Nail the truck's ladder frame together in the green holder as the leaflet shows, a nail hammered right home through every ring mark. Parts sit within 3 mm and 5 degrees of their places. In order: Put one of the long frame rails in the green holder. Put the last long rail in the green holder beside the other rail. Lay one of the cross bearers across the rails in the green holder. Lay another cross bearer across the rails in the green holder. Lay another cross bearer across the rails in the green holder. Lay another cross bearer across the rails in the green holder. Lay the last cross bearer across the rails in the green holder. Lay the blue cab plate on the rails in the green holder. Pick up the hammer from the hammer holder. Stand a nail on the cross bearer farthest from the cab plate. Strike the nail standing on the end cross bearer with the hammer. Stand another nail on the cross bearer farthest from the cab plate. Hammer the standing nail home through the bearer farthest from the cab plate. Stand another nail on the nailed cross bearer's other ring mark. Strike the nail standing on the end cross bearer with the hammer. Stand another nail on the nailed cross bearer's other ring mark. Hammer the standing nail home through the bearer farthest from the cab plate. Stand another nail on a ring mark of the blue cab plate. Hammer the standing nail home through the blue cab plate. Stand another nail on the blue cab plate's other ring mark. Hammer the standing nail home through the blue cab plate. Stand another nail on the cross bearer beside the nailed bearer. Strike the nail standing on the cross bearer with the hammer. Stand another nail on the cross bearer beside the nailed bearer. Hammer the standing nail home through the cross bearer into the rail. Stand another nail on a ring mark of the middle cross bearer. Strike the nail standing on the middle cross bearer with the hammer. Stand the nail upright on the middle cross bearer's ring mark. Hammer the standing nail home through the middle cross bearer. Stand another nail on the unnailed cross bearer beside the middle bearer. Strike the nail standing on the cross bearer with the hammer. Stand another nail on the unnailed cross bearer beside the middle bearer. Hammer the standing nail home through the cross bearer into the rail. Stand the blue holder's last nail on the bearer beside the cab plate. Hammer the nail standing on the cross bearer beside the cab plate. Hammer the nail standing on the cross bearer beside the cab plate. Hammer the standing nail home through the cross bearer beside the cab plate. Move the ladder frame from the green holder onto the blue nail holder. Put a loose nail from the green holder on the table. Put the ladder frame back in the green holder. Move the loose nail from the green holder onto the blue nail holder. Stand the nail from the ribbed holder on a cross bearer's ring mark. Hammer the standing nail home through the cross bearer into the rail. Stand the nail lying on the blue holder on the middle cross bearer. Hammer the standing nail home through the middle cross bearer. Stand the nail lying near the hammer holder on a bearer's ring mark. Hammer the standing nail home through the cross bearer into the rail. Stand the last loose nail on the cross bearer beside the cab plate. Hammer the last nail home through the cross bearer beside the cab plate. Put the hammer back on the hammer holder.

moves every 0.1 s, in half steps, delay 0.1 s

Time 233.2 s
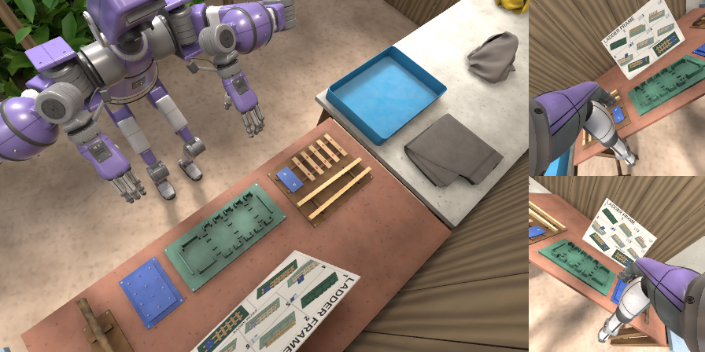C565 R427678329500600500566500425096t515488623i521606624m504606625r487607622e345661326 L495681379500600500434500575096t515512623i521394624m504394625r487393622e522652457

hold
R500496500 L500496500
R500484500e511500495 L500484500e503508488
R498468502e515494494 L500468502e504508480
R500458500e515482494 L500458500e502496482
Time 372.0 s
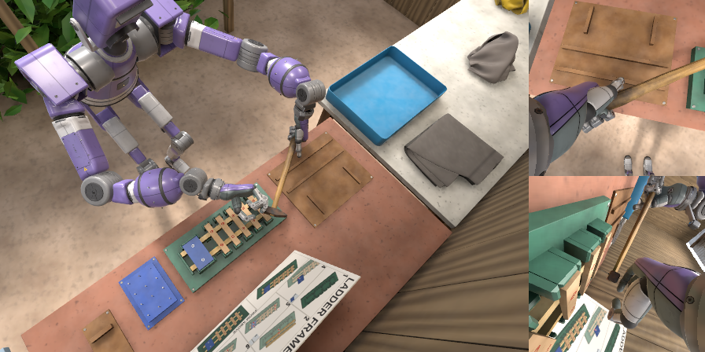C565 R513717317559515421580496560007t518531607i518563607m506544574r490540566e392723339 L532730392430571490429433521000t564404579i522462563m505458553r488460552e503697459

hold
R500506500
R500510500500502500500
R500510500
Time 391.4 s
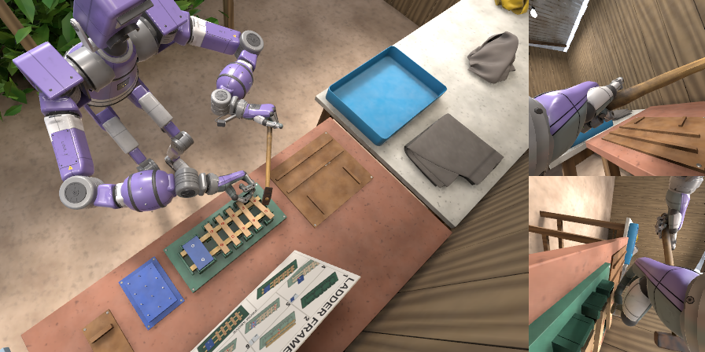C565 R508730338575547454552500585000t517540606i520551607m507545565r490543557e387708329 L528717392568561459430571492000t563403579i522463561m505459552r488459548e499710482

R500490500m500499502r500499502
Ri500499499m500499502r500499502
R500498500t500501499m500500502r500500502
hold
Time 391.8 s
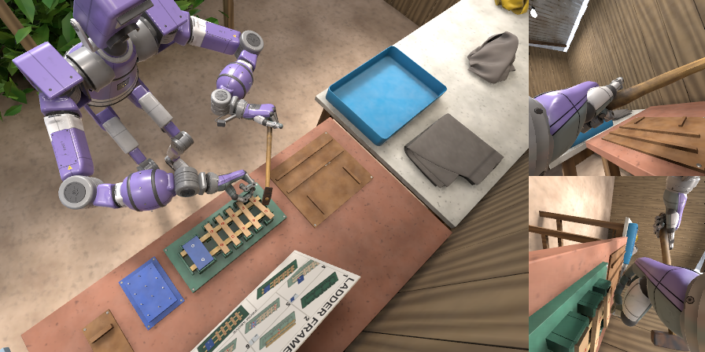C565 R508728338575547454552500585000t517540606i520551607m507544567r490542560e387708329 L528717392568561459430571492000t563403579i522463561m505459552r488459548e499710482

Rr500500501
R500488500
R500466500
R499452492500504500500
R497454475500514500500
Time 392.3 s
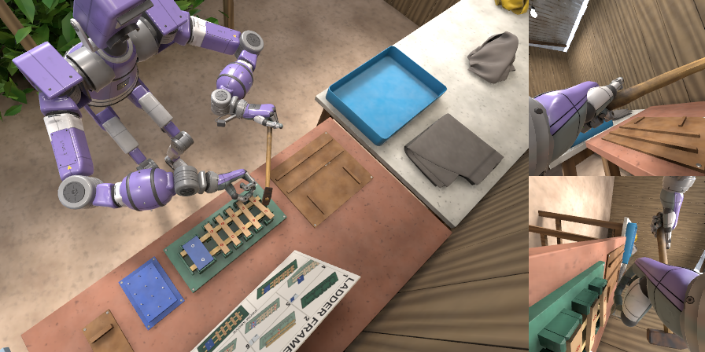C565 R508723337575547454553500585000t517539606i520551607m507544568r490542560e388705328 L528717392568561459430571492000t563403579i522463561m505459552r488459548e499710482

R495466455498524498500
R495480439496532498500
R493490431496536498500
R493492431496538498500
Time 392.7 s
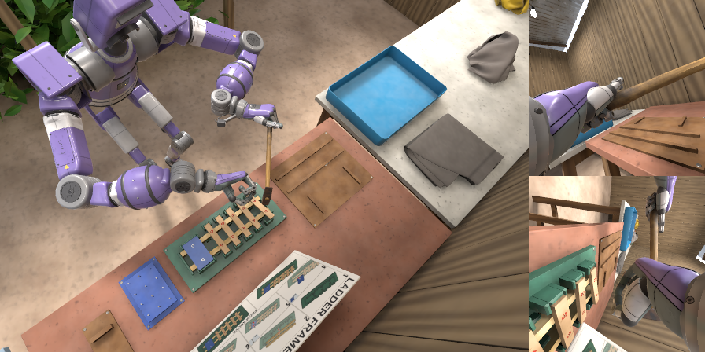C565 R506717326565545439568500573000t517539606i520551607m507544568r490542560e388706328 L528717392568561459430571492000t563403579i522463561m505459552r488459548e499710482

R494494429496538498500 L502498500497502508500
R496494429496538498500 L504496498502504520500
R495492431496538498500 L508494499504508535500
R495494431496536498500t501502499 L512492499507510545500
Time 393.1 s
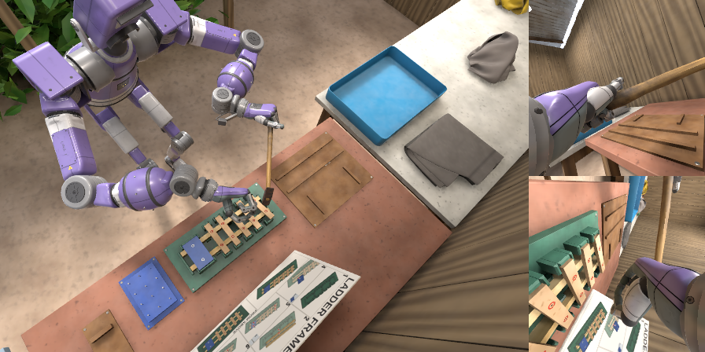C565 R505715310547543423586500552000t517539606i520551607m507544568r490542560e391708330 L528717392560569460424564495000t563403579i522463561m505459552r488459548e500708483

R496496443498530498500i500498499 L514492500507510549500
R497498457498524498500 L512494497506512551500e508462503
R499496474498516500500 L514494498508512553500
R499498490498506500500 L514494498508512553500
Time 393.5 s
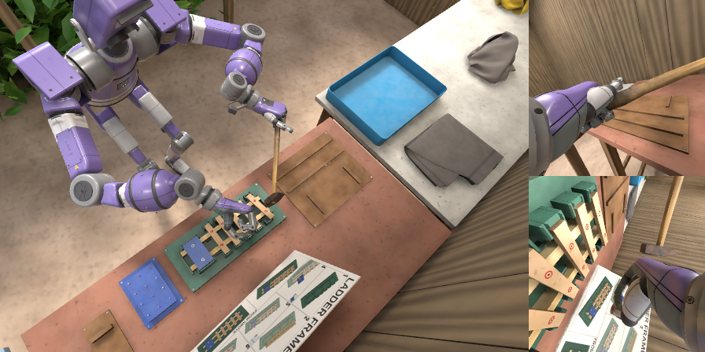C565 R503714298530542414594500533000t517539606i520551607m507544568r490542560e395708332 L530717391529588463406533506000t563403579i522463562m505459552r488459547e502700484

R500500498 L514494498508512553500
L514496498508512553500
L515498496506510551500
L515498496506510551500
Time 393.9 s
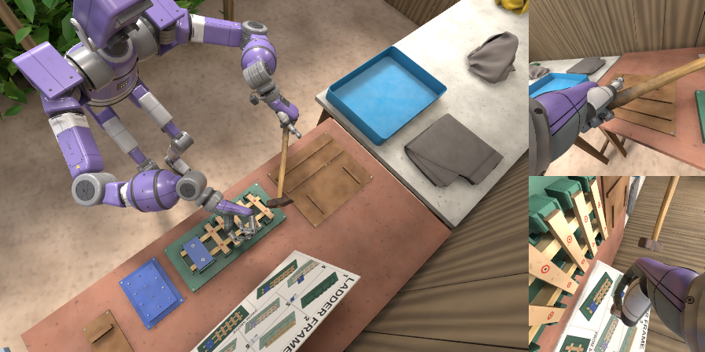C565 R503714298529541413595500532000t517539606i520551607m507544568r490542560e395709332 L532717391489595471401493515000t563403579i522462562m505459552r488459547e504696479

L515498496506512551500
L515500496508512551500
L515500496507510549500
L515500496507510545500
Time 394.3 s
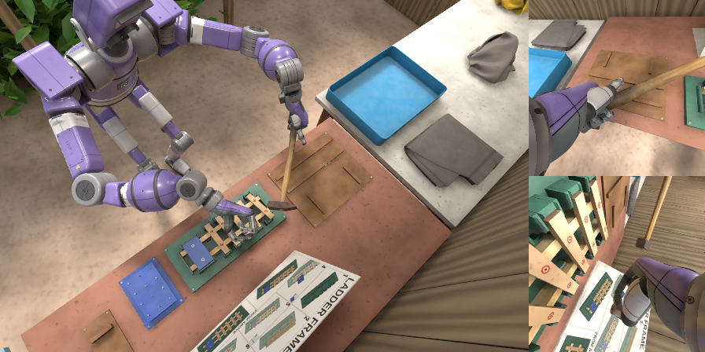C565 R503714298529541413595500532000t517539606i520551607m507544568r490542560e395709332 L534717391452585481413455521000t563403579i522462563m505459552r488459547e505693466

Ri500499499 L513502495506508539500
L508502497503506528500
L504500498500504518500
hold
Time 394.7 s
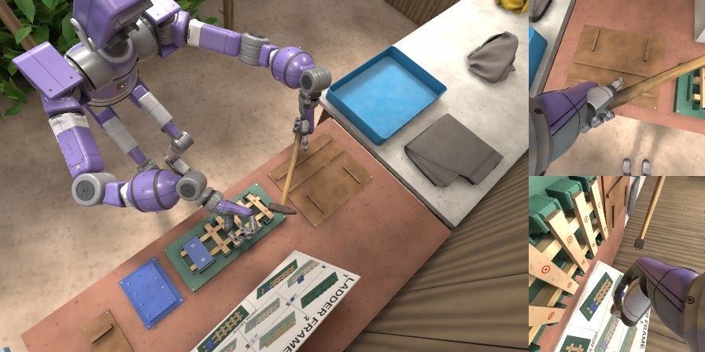C565 R503714298529541413595500532000t517539606i519551607m507544568r490542560e395709332 L535717390430570489429433522000t563403578i522462563m505459552r488459547e503687454

hold
hold
hold
hold
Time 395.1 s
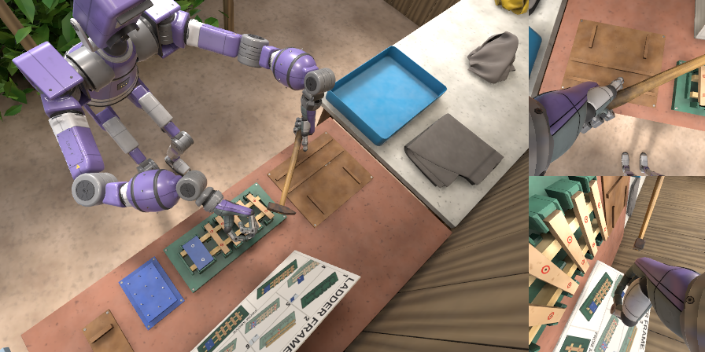C565 R503714298529541414595500532000t517539606i519551607m507544568r490542560e395709332 L535717390429569490430432522000t563403578i522462563m505459552r488459547e503687454

L502498502
hold
hold
L500500500
hold
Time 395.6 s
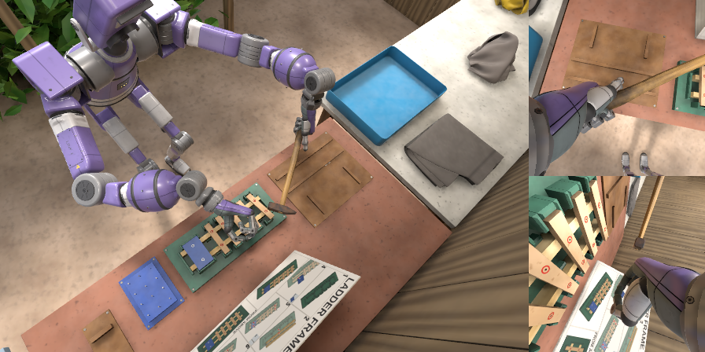C565 R503714298529541414595500532000t517539606i519551607m507544568r490542560e395709332 L535717390429569490430432522000t563403578i522462563m505459552r488459547e503687454

R500500504500498500500 L500496500
R500504516502490500500 L500478500
R502510532502482502500 L500460500
R505514547502472502500 L502456498
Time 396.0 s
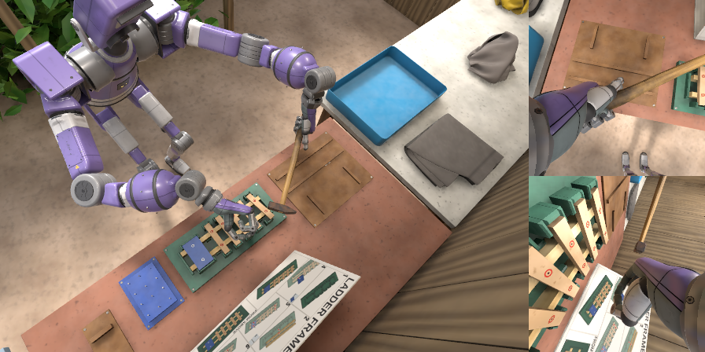C565 R504715301535542416592500538000t517539606i519551607m507544568r490542560e393709331 L535713390429569489430432522000t563403578i522462563m505459552r488459547e503685454

R506516557504466502500 L502464500
R507518561506464503500 L500478500
R509518561506464503500
R510518557504464502500
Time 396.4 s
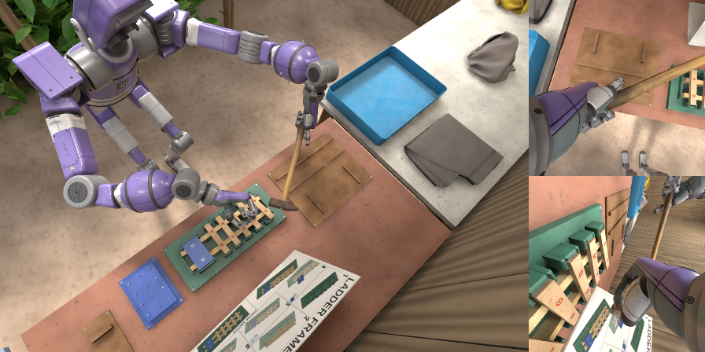C565 R506719315554545429579500561000t517539606i519551607m507544568r490542560e389708330 L535708390429569489430432522000t563403578i522462563m505459552r488459547e503682452

R514518552504468502500
R528520541504476502500e518484500
R543522529502486500500e535488510 L502498500
R550522518502494500500e546496517
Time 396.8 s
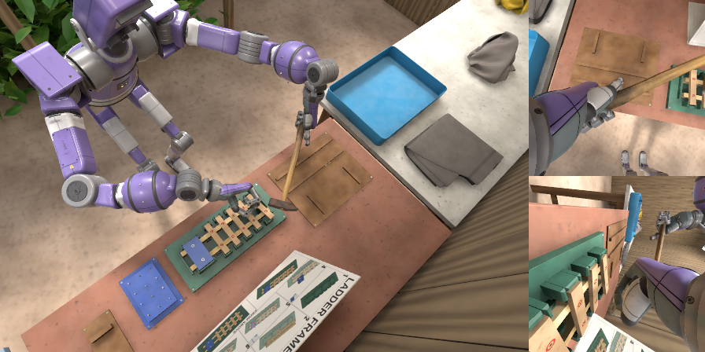C565 R513724324565547441567500574000t517539606i519551607m507544568r490542560e393706330 L535708390429569490430432522000t563403578i522462563m505459552r488459547e503682452

R547520509
R530522505
R512522501
R502514500
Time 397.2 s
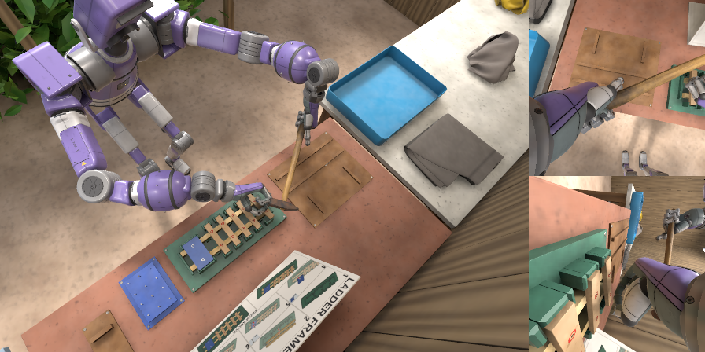C565 R519729325566547441567500574000t517539606i519551607m507544568r490542560e399707333 L535708390429569489430432522000t563403578i522462563m505459552r488459547e503682452

hold
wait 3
R500502500
hold
R498502500
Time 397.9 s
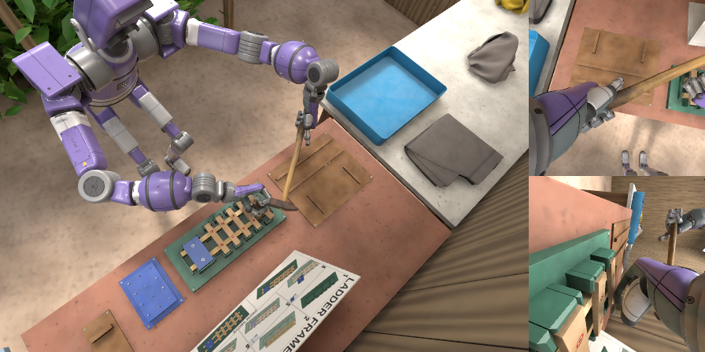C565 R519730326566547441567500574000t517539606i519551607m507544568r490542560e399707333 L535708390429569489430432522000t563403578i522462563m505459552r488459547e503682452

R496502500
R496502500
R494502499
R494502497
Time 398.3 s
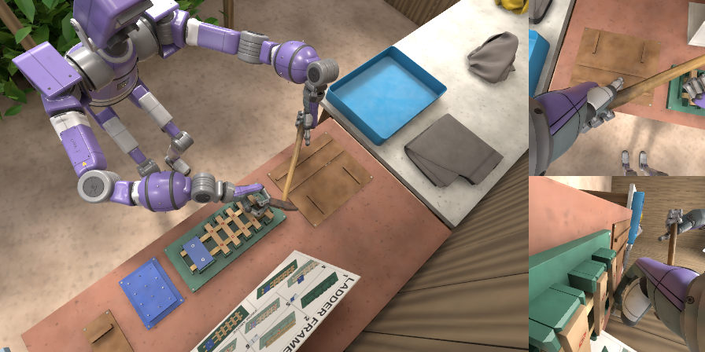C565 R519730326566547441567500574000t517540606i519551607m507544568r490542560e398707333 L535708390429569489430432522000t563403578i522462563m505459552r488459547e503682452

R494502497
R494502497
R494502497
R494502497
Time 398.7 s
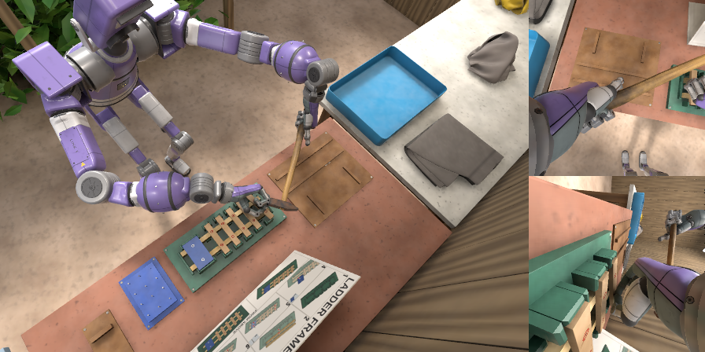C565 R518730325566547441567500574000t517540606i519552607m507544568r490542560e397707333 L535708390429569489430432522000t563403578i522462563m505459552r488459547e503682452

hold
R498500500
hold
hold
R500496500
